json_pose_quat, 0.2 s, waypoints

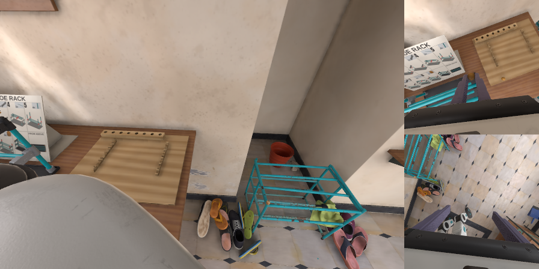R 300 -420 266, 0 0 -100, -57 -82 0, 128. L 34 836 319, 32 14 -94, 40 -92 0, 22. Base. Head 40 40. Camera 135 55 576, 59 49 -64, 64 -77 0
{"right": {"position": [0.300, -0.420, 0.266], "rotation": [0.001, -0.954, 0.299, -0.001], "gripper": 0.128}, "left": {"position": [0.034, 0.836, 0.319], "rotation": [0.036, -0.964, -0.201, -0.172], "gripper": 0.022}, "base": [0.000, 0.000, 0.000], "head": [0.699, 0.696]}

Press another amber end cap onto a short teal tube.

{"left": {"position": [0.035, 0.836, 0.319], "rotation": [0.037, -0.964, -0.202, -0.171], "gripper": 0.000}, "head": [0.696, 0.696]}
